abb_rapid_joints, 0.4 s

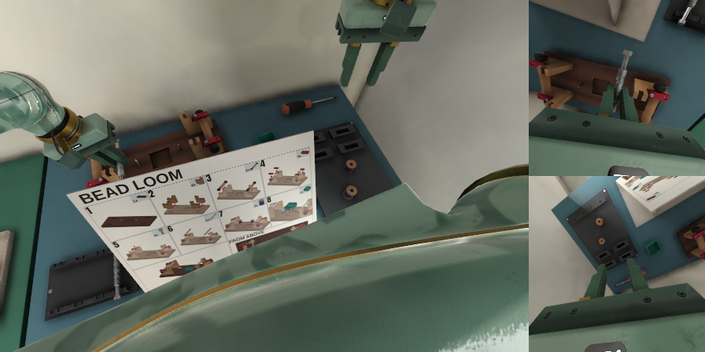R joints 91 70 -74 126 147 -130 -54, 344 -308 315, -6 0 -100, 38 93 -2, 36. L joints 83 41 -97 93 112 -81 -107, 478 179 136, -2 -20 -98, 1 98 -20, 12. Torso joints 428. Base. Head -23 63. Camera 97 -24 599, 42 -18 -89, -39 -92 0
T_ROB_R: MoveAbsJ [90.7,70.0,-74.3,125.5,146.8,-129.7,-54.3], vmax, fine, tool0;
T_ROB_R: g_MoveTo 36.0;
T_ROB_L: MoveAbsJ [82.7,41.2,-96.8,92.7,112.2,-80.9,-107.2], vmax, fine, tool0;
T_ROB_L: g_MoveTo 11.6;
Set_torso [427.8];
Set_base [0.0,0.0,0.0];
Set_head [-22.9,63.0];

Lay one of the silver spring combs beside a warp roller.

T_ROB_R: MoveAbsJ [90.8,70.1,-74.2,125.5,147.1,-129.7,-54.2], vmax, fine, tool0;
T_ROB_L: MoveAbsJ [83.5,19.1,-96.9,72.0,114.4,-81.0,-103.5], vmax, fine, tool0;
T_ROB_L: g_MoveTo 0.0;
Set_base [-0.1,0.0,0.0];
